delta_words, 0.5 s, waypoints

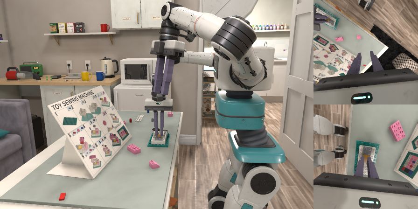R 5 426 1155, 0 100 -1, -99 0 11, 13. L 12 162 860, -16 98 -11, 57 0 -82, 35. Base. Camera 1303, 0 24 97, 100 2 0

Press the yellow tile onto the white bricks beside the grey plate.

R right 8 up 47 away 27 tipaway 1 ccw 4 L left 21 down 45 away 32 tipaway 1 tipright 1 open 40 B500500500
